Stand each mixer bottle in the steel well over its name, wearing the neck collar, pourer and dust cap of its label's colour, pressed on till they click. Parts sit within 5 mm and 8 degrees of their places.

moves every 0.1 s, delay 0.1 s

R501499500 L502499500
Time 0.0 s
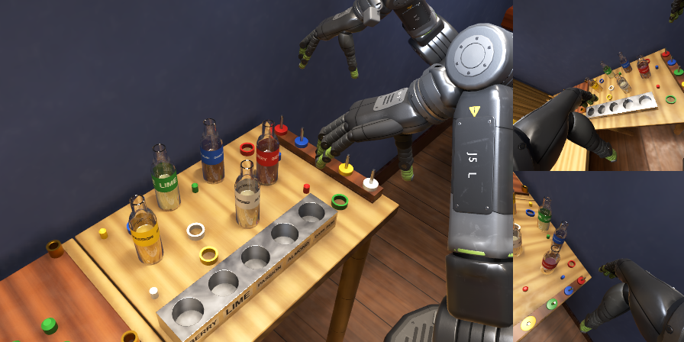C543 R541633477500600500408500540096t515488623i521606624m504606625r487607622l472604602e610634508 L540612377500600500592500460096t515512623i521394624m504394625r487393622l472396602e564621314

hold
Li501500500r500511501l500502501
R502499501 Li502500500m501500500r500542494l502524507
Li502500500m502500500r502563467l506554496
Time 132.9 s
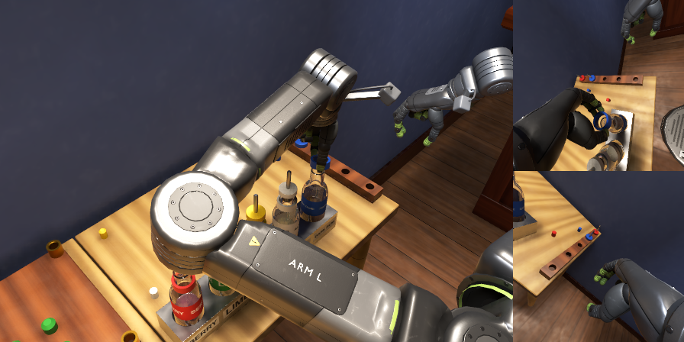C543 R590664456500600500421500562045t515517624i523576625m506577626r490540566l479539559e689614442 L531646416498598480494480402030t515477624i524431625m506432625r490457556l478458551e482602339

hold
L500499499
hold
L500500499
L499502499
L498504499
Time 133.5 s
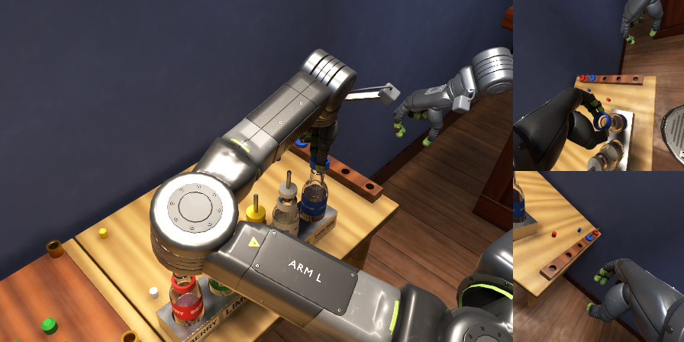C543 R590664456500600500421500561045t515517624i523576625m506577626r490540566l479539559e688614442 L530646416498598480494480402030t515477624i524431625m506432625r490457556l478458551e482602339

L498504499
L499504498
L500503496499499500500
L500502495500499500500
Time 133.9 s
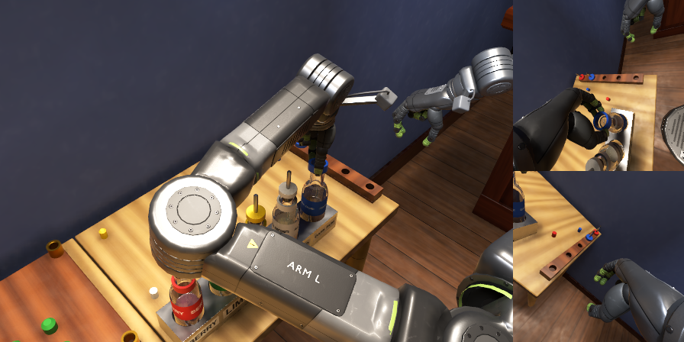C543 R590664456500600500421500561045t515517624i523576625m506577626r490540566l479539559e688614442 L530648416499598479494479402030t515477624i524431625m506432625r490457556l478458551e482603339

L500502495503500500500
L500503496506500499500
L500504497508500499500
L500504498509500499500
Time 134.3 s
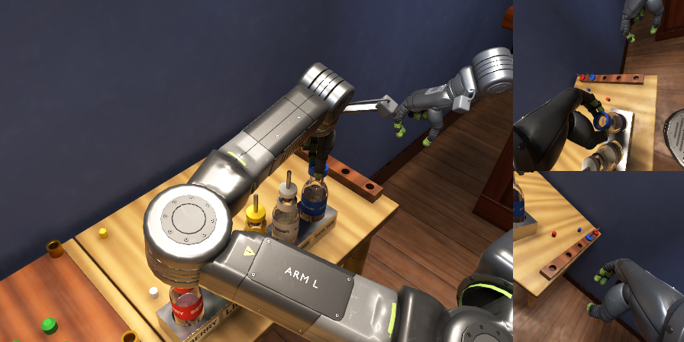C543 R590664456500600500421500562045t515517624i523576625m506577626r490540566l479539559e689614442 L530650415499599486494486401030t515477624i524431625m506432625r490457556l478458551e480605336

L500504497509500500500
L500504497509500500500
L500504497507500500500
L500504497504500499500
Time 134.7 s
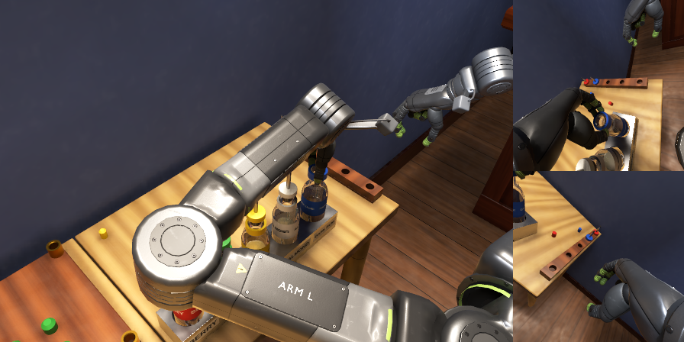C543 R590664456500600500421500562045t515517624i523576625m506577626r490540566l479539559e688614442 L530652415500600498494498400030t515477624i524431625m506432625r490457556l478458551e478608331

L500504498502500500500
L500505499501500500500
L500505499
L500505499
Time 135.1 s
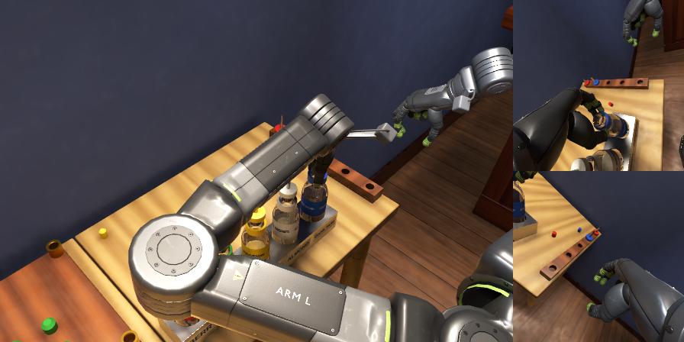C543 R590664456500600500421500562045t515517624i523576625m506577626r490540566l479539559e688614442 L530654415500600500494500400030t515477624i524431625m506432625r490457556l478458551e477610330

L500504499t500486497m500508497
L500504499
L500504499
L500503499
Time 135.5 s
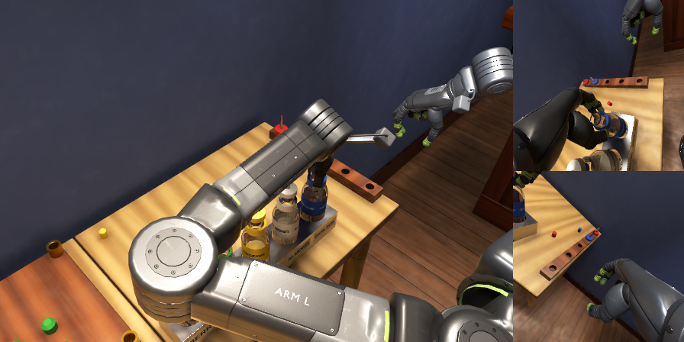C543 R590664456500600500421500561045t515517624i523576625m506577626r490540566l479539559e688614442 L530657415500600500494500400030t515477624i524431625m506433625r490457556l478458551e477611330

L500502499
hold
hold
L500500498t501490498i499505499m500505499
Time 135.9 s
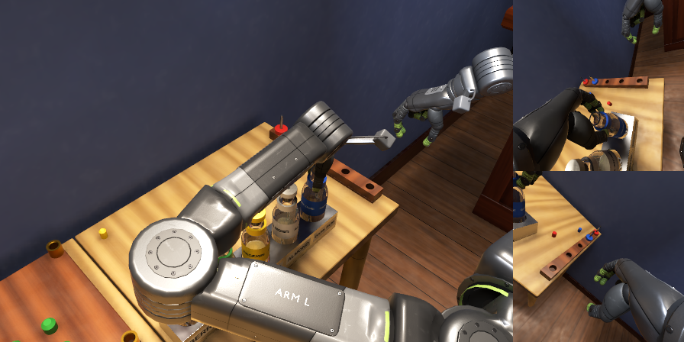C543 R590664456500600500421500561045t515517624i523576625m506577626r490540566l479539559e688614442 L530657415500600500494500400030t515477624i524431625m506433625r490457556l478458551e477611330

L500499498t500498500i500501500m500501500
Lt500501500i500499500m500499500e501495500
R500499499e499495499 L500497499t500501500i500499500m500499500
Re499497500 L500487499t500502500i500498500m500498500
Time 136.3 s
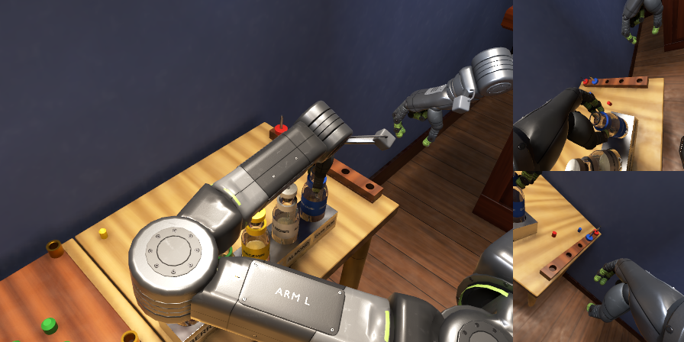C543 R590664456500600500421500562045t515517624i523576625m506577626r490540566l479539559e688614442 L530656415500600500495500400034t515479624i524430625m506431625r490457556l478458551e477610330

L500476500t500502500i500497500m500498500
L499468503500499500500t500506500i500493500m500491500r500501502l500501501
L498468509500497500500i500493500m500491500r501504503l501503503
L496479525501494500500r500501505l500501504
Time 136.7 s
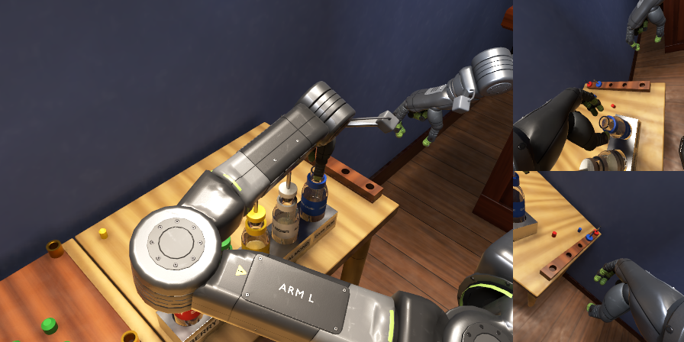C543 R590664456500600500421500562045t515517624i523576625m506577626r490540566l479539559e688613442 L529645417500600500496500400045t514484624i524423625m506424625r490458557l478460552e479605331

L494494539501491500500r500501504l501501503
L492507547501489501500r500500506l500499504
L491514550502487501500r500501505l501501504
L491518549502486501500r500500504l501501504e518505538
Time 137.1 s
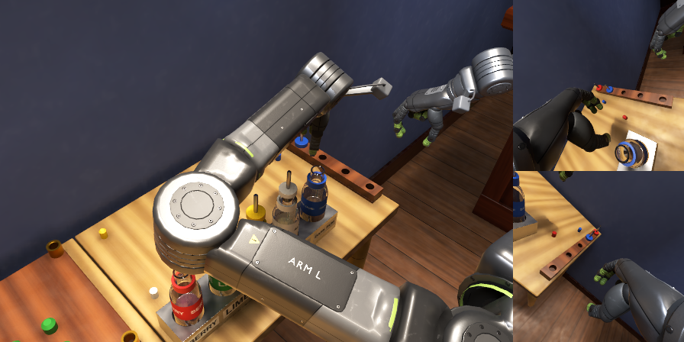C543 R590664456500600500421500562045t515517624i523576625m506577626r490540566l479539559e688613442 L527646435500600501511501401049t515485624i524422625m506421625r490460564l478460557e484605345

L492520548502485500500r500500502e521507539
L492520548502484501500l500500501e523507537
L492520549503484501500
L491519549503485501500
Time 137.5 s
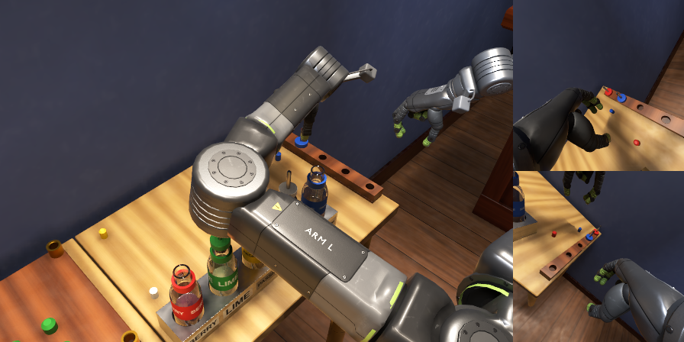C543 R590664456500600500421500562045t515517624i523576625m506577626r490540566l479539559e689614442 L523655456499600502533503406049t515486624i524422625m506421625r490460566l479461559e494608361

L491520548502485501500
L491520548502486501500
L492520548503487502500
L492517541503489502500
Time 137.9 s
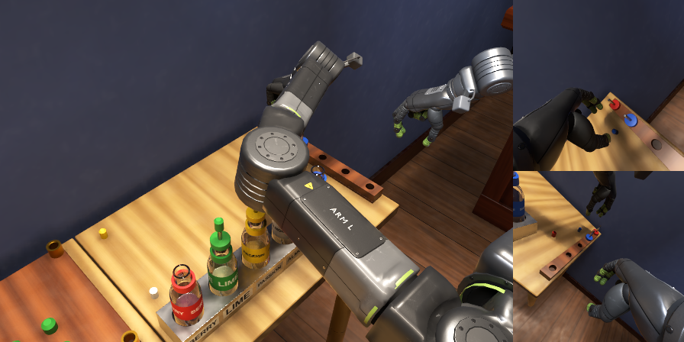C543 R590664456500600500421500562045t515517624i523576625m506577626r490540566l479539559e688614442 L520663477498600504551504414049t515486624i524422625m506421625r490460566l479461559e510615377

L494516534502492501500
L494516526501494501500
L496518516501496501500
L497515507501497501500
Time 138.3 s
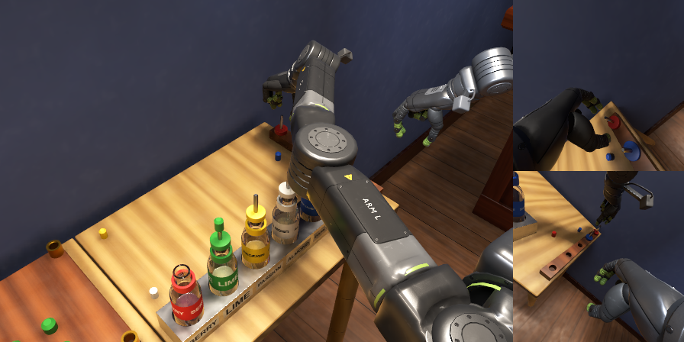C543 R590664456500600500421500562045t515517624i523576625m506577626r490540566l479539559e688614442 L518670489496600504558505419049t515486624i524422625m506421625r490460566l479461559e529622387

L498508502
hold
hold
hold
L500504499501500500500t501498500i499501500m500501500
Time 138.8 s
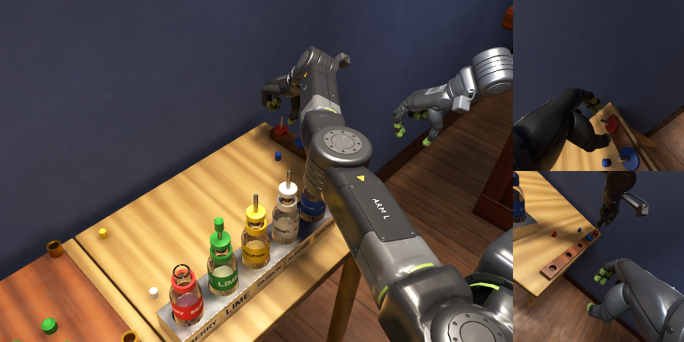C543 R590664456500600500421500561045t515517624i523576625m506577626r490540566l479539559e688614442 L518673490496600505559506420049t515486624i524422625m506421625r490460566l479461559e532624388

L499510499t501494500i499503500m500503500r500500499l500500499
L498515499501500500500t500498500i500502500m500502500r499500500l501500500
L498516500t500495500i500503500m500503500r500500499
L499516499t500501500i500499500m501500500r500500501l500500501
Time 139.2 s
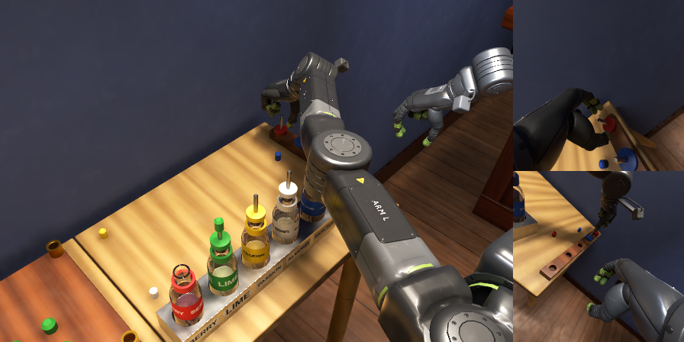C543 R590664456500600500421500562045t515517624i523576625m506577626r490540566l479539559e688614442 L517678490496600506559507420043t515482624i524424625m506423625r490460566l479461559e533627388

L500514499i500499500m500499500
L499510499m500499500
L500507499
hold
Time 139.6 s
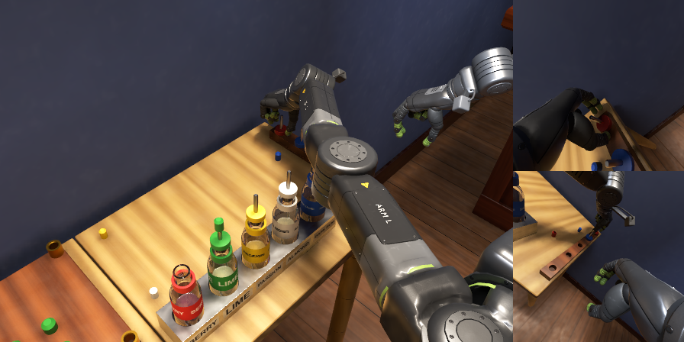C543 R590664456500600500421500562045t515517624i523576625m506577626r490540566l479539559e688614442 L517684491496600506559507420044t515483624i524423625m506423625r490460566l478461560e538630389

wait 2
Lt500501500
hold
L500500497t500494500i500506500m500506500
L500500496t500489500i500511500m500511500
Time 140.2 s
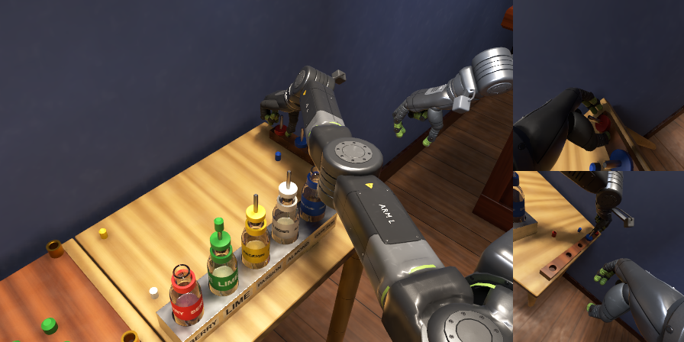C543 R590664456500600500421500561045t515517624i523576625m506577626r490540566l479539559e688614442 L517684491496600506559507420044t515482624i524423625m506423625r490460566l478461560e537630389

L499501496t500489500i500512500m500512500
L498501497t500489500i500512500m500512500
Lt500497499i500501499m500502499
Lt500488496i499504498m500505497r500500497l501500498
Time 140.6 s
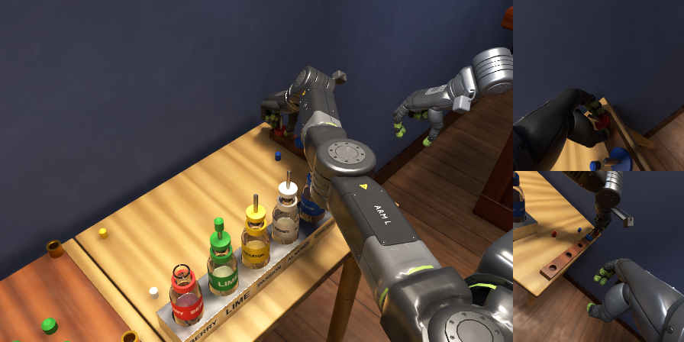C543 R590664456500600500421500562045t515517624i523576625m506577626r490540566l479539559e688614442 L517684490496600506559507420027t516476625i524434626m506434627r490460566l478461560e535630388

Lt501478493i498508497m500508495
Lt502475492i498510497m500510495r500500497l501499497
L499494498i498511497m499512496r500500497l501499497
L499482498i499512497r500500497
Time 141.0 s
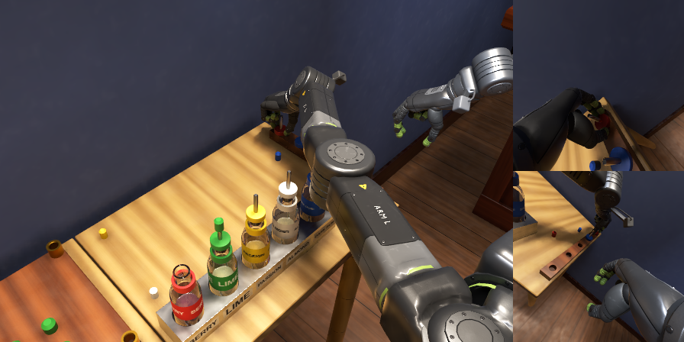C543 R590664456500600500421500562045t515517624i523576625m506577626r490540566l479539559e688614442 L517684490496600506559507420026t516474624i524434625m507433625r490460563l479461557e534630388

L495473493501500501500t501477493r500500497l500500498
L489471483r500500497l500500498
L483475472
L477479462500501499500i498511497r500499497l500499498
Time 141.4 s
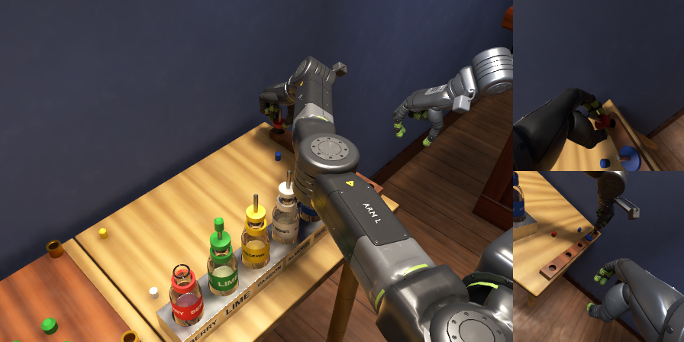C543 R590664456500600500421500562045t515517624i523576625m506577626r490540566l479539559e688614442 L515675486495600506559508420025t515474624i524434625m505434625r490460560l479460554e519623383

L473483455500502499500e443484462
L471484452
L471485452499502500500r500499498l500499498
L471485452499502500500
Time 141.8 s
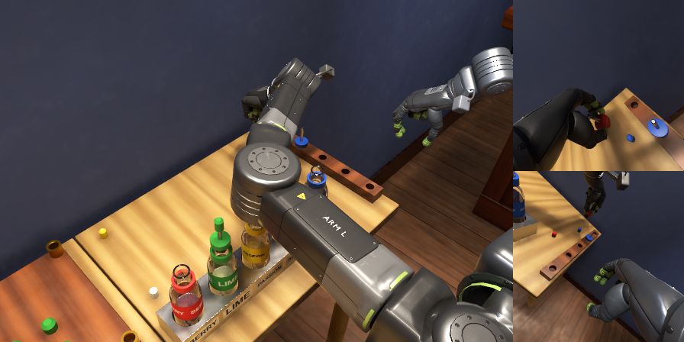C543 R590664456500600500421500561045t515517624i523576625m506577626r490540566l479539559e689614442 L503668469495600507558509419025t515474624i524434625m505434625r490459557l478459552e497618366

L471485453499502499500e466490456
L472484452499502499500r499498499
L473485451499503499500
L475485451
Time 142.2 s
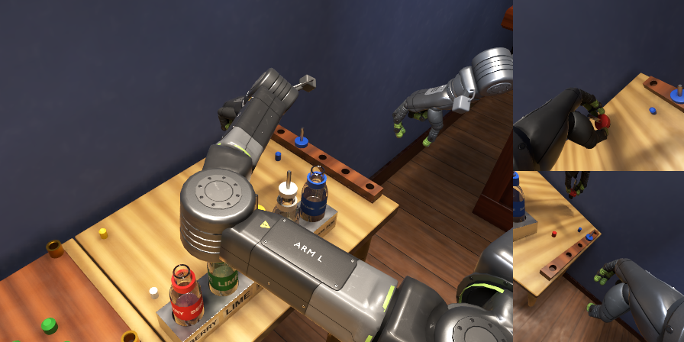C543 R590664456500600500421500561045t515517624i523576625m506577626r490540566l479539559e689614442 L492662450496600507555508417025t515474624i524434625m505434625r490457556l478458551e483614347

L477485450500502500500
L480484449500503500500e484495449
L481484448e488493448
L484485448499502499500
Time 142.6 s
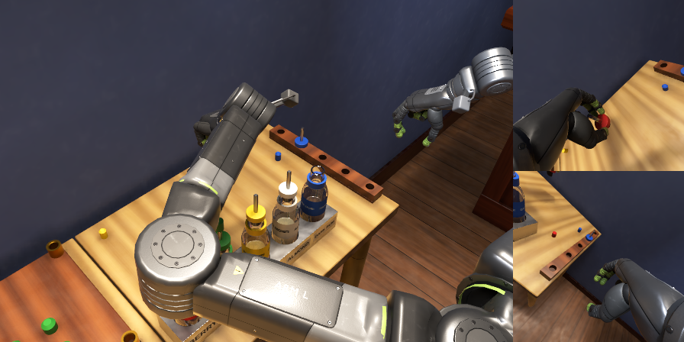C543 R590664456500600500421500561045t515517624i523576625m506577626r490540566l479539559e689614442 L482656429496600507552509415025t515474624i524434625m505434625r490457556l478458551e476613325

L487485447499502500500
L490486447499503500500
L491484446
L493484446500502499500
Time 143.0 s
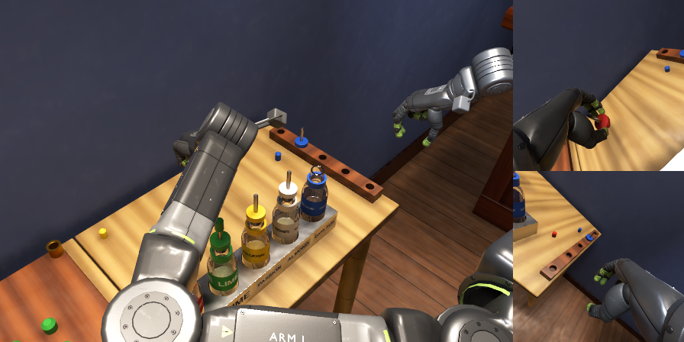C543 R590664456500600500421500562045t515517624i523576625m506577626r490540566l479539559e688613442 L477650407496600507550508414025t515474624i524434625m505434625r490457556l478458551e474613303

L495485446500502499500
L496485446499502500500
L497484445499502500500
L497485446499502500500
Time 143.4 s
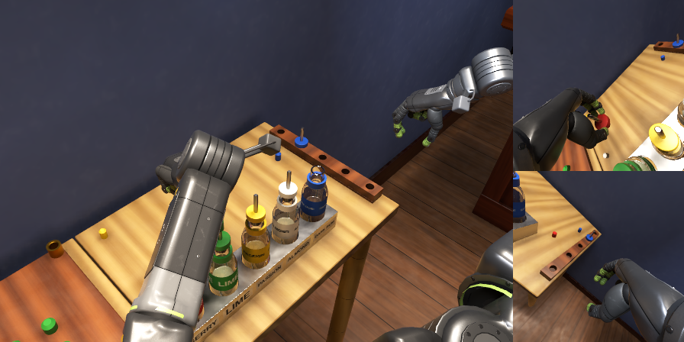C543 R590664456500600500421500561045t515517624i523576625m506577626r490540566l479539559e688613442 L474644385496600507548508412025t515474624i524434625m505434625r490457556l478458551e478617281

L496485447
L496488449499502499500
L497492456e520516465
L498500470500501500500e515514476
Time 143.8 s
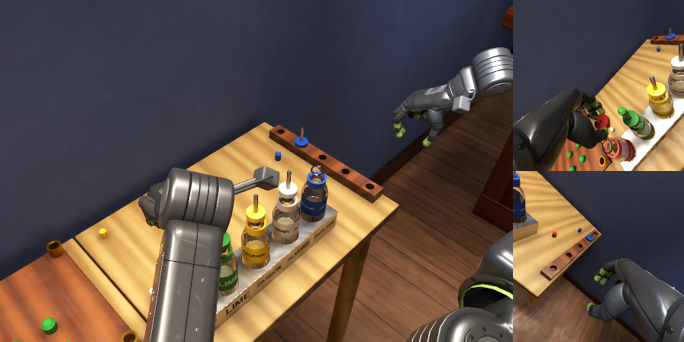C543 R590664456500600500421500561045t515517624i523576625m506577626r490540566l479539559e688614442 L473639363496600507546508411025t515474624i524435625m505434625r490457556l478458551e487622264

L499506485e509509486
L499505495e505503493
Le501501497
L500500500
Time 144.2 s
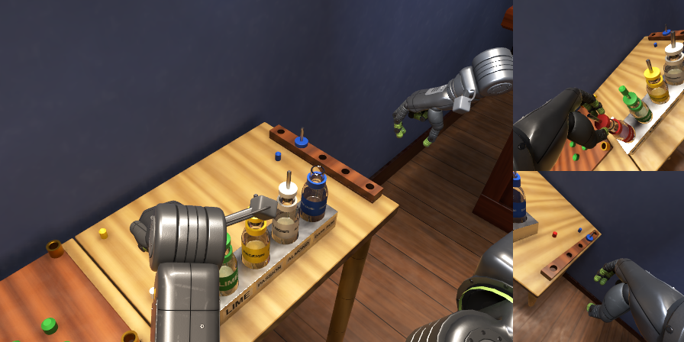C543 R590664456500600500421500562045t515517624i523576625m506577626r490540566l479539559e689614442 L472641357496600507545508411025t515474624i524435625m505434625r490457556l478458551e490625260

hold
hold
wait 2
L501500501
L501500502
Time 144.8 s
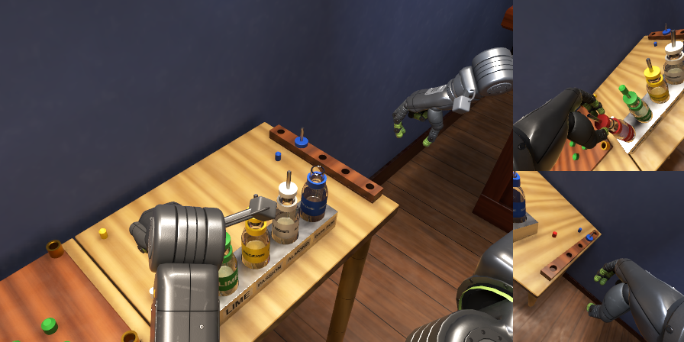C543 R590664456500600500421500562045t515517624i523576625m506577626r490540566l479539559e688614442 L472641357496600507545508411025t515474624i524435625m505434625r490457556l478458551e490625260

hold
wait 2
L500500501
L500501503
L500502503
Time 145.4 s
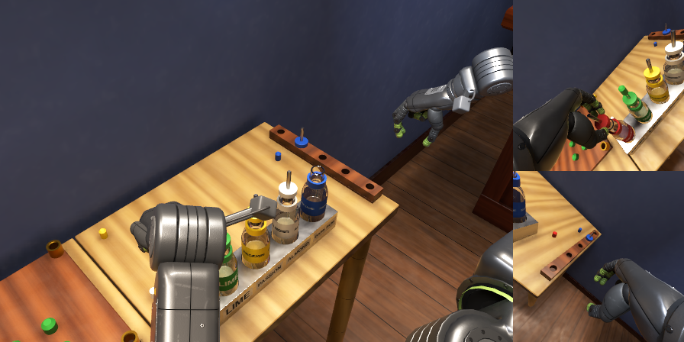C543 R590664456500600500421500561045t515517624i523576625m506577626r490540566l479539559e688614442 L472641357496600507545508411025t515474624i524435625m505434625r490457556l478458551e489625260

L500503503
L500504502t501477493i498512496m501512495
L500504501
L501504500
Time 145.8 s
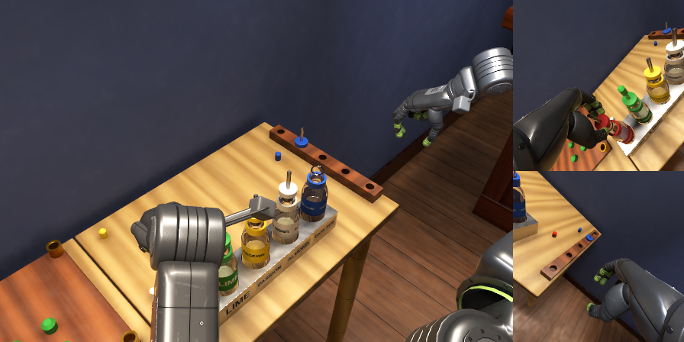C543 R590664456500600500421500561045t515517624i523576625m506577626r490540566l479539559e688614442 L472643358496600507545508411025t515474624i524435625m506434625r490457556l478458551e489625260

L501505500
L500505500
L500505501
L501505501
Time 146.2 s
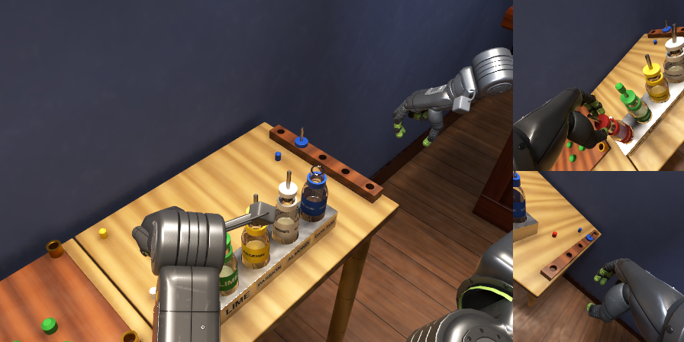C543 R590664456500600500421500561045t515517624i523576625m506577626r490540566l479539559e688614442 L472645358496600507545508411025t515475624i524435625m507434625r490457556l478458551e490625259

L501505501
L501504500
L500504500
L500505501
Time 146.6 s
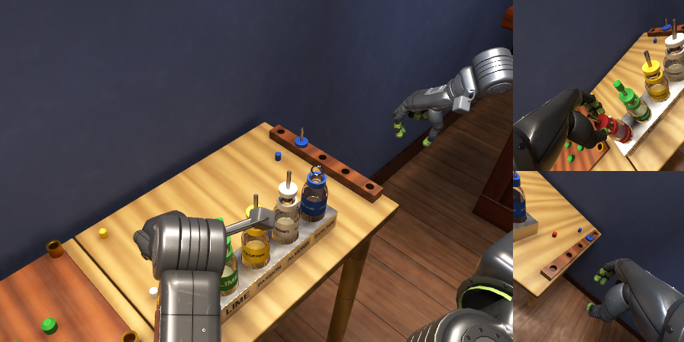C543 R590664456500600500421500562045t515517624i523576625m506577626r490540566l479539559e688614442 L472648358496600507545508411025t515475624i524435625m507434625r490457556l478458551e491625259

L501506501
L501508500
L499499501t503477493m499511496
hold
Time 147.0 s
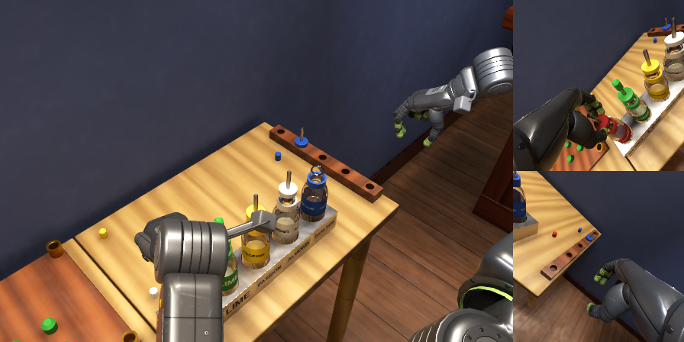C543 R590664455500600500421500561045t515517624i523576625m506577626r490540566l479539559e688614442 L472648358496600508545509411025t514474624i524435625m507433625r490457556l478458551e491625259

hold
L501500500
hold
hold
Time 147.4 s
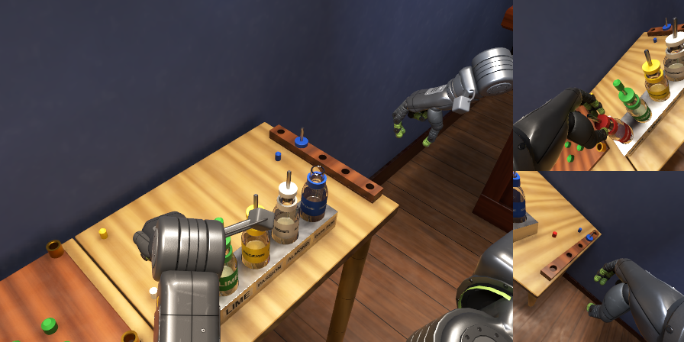C543 R590664456500600500421500561045t515517624i523576625m506577626r490540566l479539559e688614442 L472648358496600507545508411025t514474624i524435625m506433625r490457556l478458551e491625259

hold
L500499501t503484496i498507498m500508497
Lt501496499i500502499m500502499
Lt500501500i500499500m500499500
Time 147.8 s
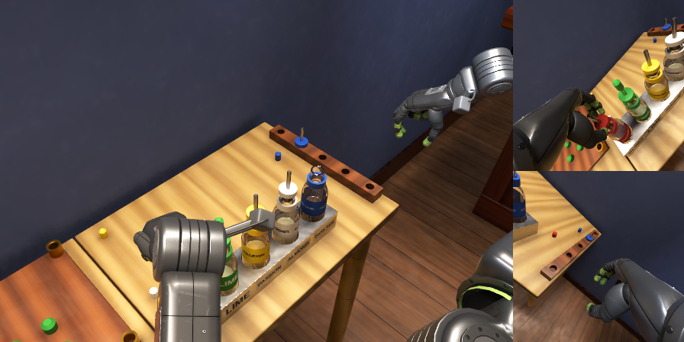C543 R590664456500600500421500562045t515517624i523576625m506577626r490540566l479539559e688614442 L472648358496600507545508411026t515475624i524434625m506433625r490457556l478458551e490625259

L501496500t499501500i500499500m500499500
L501485500t500502500i500498500m500498500
L501472501t500502500i500498500m500498500
L502463504500499500500t500506500i500492500m500493500r500501502l500501501
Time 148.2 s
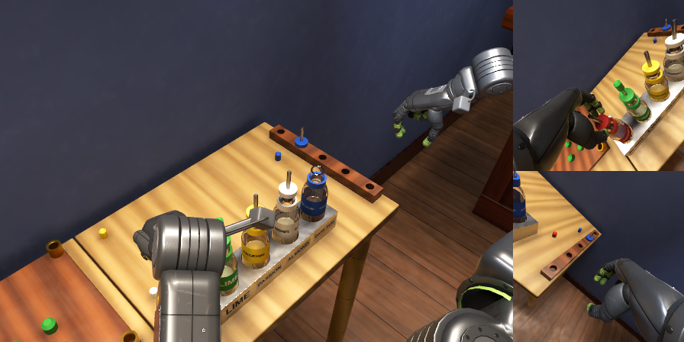C543 R590664456500600500421500562045t515517624i523576625m506577626r490540566l479539559e688614442 L472644358496600507545508411030t515477624i524433625m506431625r490457556l478458551e489624260

L505462508499496500500t500506500i500492500m500493500r501504503l501503503
L514470523499492501500i499493500m500494500r500501505l501502505
L523480538498488501500r500501504
L530488547498485501500r500500506l500500502
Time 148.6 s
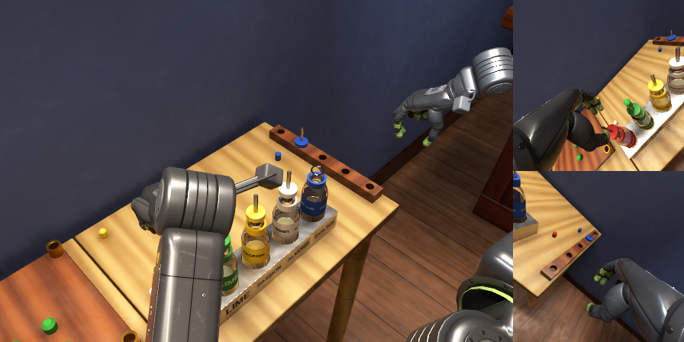C543 R590664455500600500421500562045t515517624i523576625m506577626r490540566l479539559e688614442 L476631364495600506552508415044t514483624i524424625m506424625r490459560l479461555e481618274

L532492550498483501500r500501505l500499503e479471569
L532495550497482502500e486467574
L531497549497481502500r500500502e494466576
L530502547497480501500l500500501e502471577
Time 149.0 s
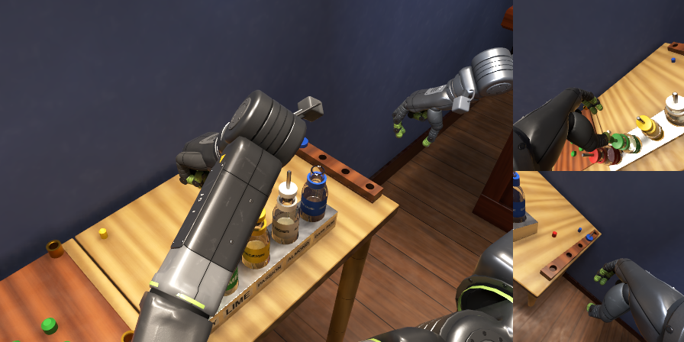C543 R590664456500600500421500562045t515517624i523576625m506577626r490540566l479539559e688614442 L488628384493600501571506430045t514483624i523423625m506423625r490460565l478460558e476606304

L529506544498480501500e511469570
L527511542497481501500e519465562
L525513540497481501500l501501501e527462557
L525518538497480500500e533464555
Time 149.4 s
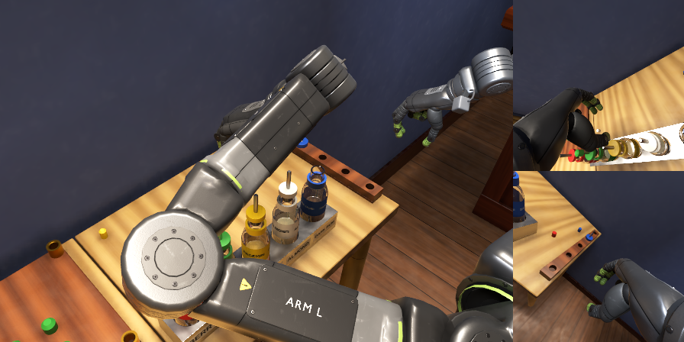C543 R590664456500600500421500562045t515517624i523576625m506577626r490540566l479539559e688614442 L500631402492600494588504452045t515483624i523423625m506423625r490460566l478460558e483592331

L524521536498480500500e538469553
L522524535498481500500e541477551
L521526534498481500500e540491552
L521529533498481500500e540501551
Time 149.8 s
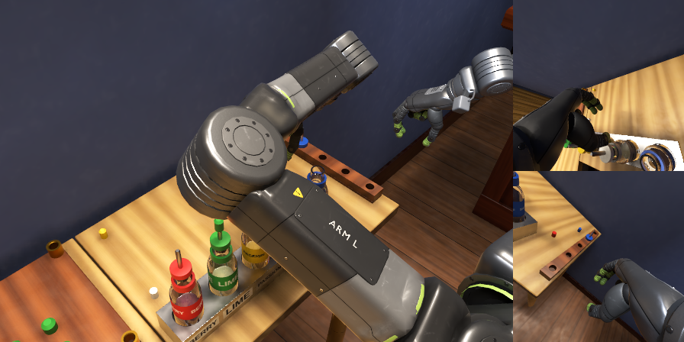C543 R590664456500600500421500562045t515517624i523576625m506577626r490540566l479539559e688614442 L510641418495599488598503479045t515483624i523423625m506423625r490460566l479461559e500582353

L521531532498481499500e538512550
L521534532498481499500e536525549
L521536532498481499500e533539547
L521540532498482499500e530555544
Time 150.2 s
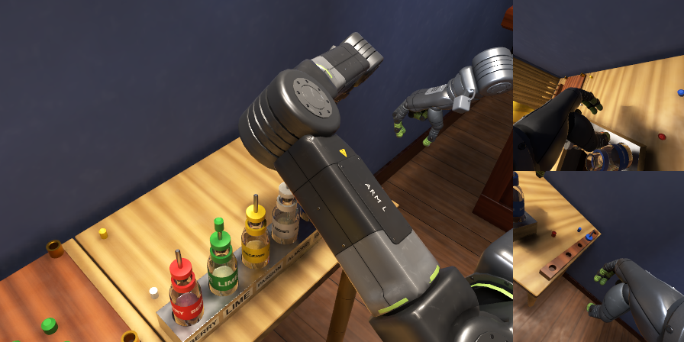C543 R590664456500600500421500562045t515517624i523576625m506577626r490540566l479539559e688614442 L519654432499599483600502506045t515483624i523423625m506423625r490460566l479461559e515592373

L520543530499483498500e530563539
L517545522499484498500e529561529
L514543515499487499500e529555520
L510536506499491500500e522542512
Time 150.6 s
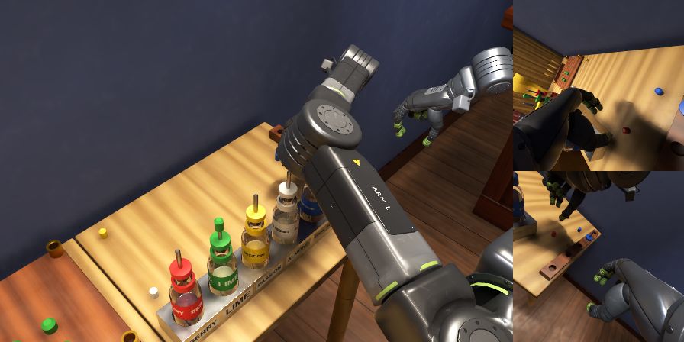C543 R590664456500600500421500562045t515517624i523576625m506577626r490540566l479539559e688614442 L528673443506598481595500530045t515483624i523423625m506423625r490460566l479461559e528617386

L505525500500495500500e511526505
L501513498501498500500
hold
hold
